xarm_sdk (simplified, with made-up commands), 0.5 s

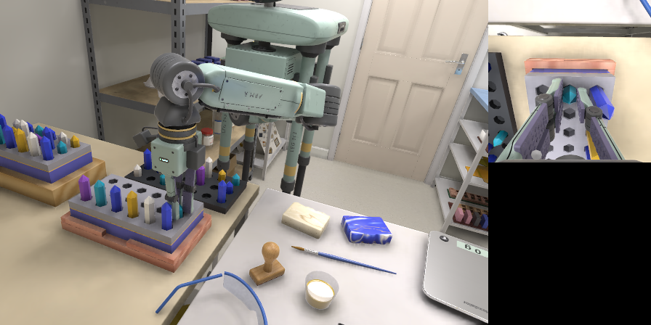R 754 93 987, -1 0 -100, 100 7 -1, 18. Base. Camera 1185 398 1370, -82 -34 -47, -42 90 9
arm.set_servo_cartesian([754.2, 93.1, 987.4, -179.7, 0.1, 93.9])
arm.set_gripper_position(127)
base.move(0.0, 0.0, 0.0)

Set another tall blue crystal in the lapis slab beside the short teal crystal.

arm.set_servo_cartesian([754.4, 93.1, 993.6, -179.7, 0.1, 93.9])
arm.set_gripper_position(146)
base.move(-0.1, 0.0, 0.0)
